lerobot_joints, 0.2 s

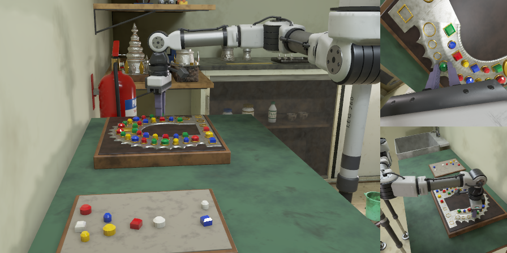R joints 91 96 -95 81 96 -86 14, 617 -459 61, 0 0 -100, 41 91 0, 19. Torso joints 595. Base. Camera 743 753 364, -17 -94 -28, -98 18 1
{"j1.pos": 90.7, "j2.pos": 95.5, "j3.pos": -95.1, "j4.pos": 80.8, "j5.pos": 96.1, "j6.pos": -86.0, "j7.pos": 13.6, "grip.pos": 18, "t1.pos": 594.7, "forward.pos": 0.0, "left.pos": 0.0, "turn_left.pos": 0.0}

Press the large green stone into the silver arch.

{"j1.pos": 90.7, "j2.pos": 94.8, "j3.pos": -95.2, "j4.pos": 80.8, "j5.pos": 95.4, "j6.pos": -85.6, "j7.pos": 13.7, "grip.pos": 0, "t1.pos": 594.5, "forward.pos": -0.1, "left.pos": -0.1, "turn_left.pos": 0.0}
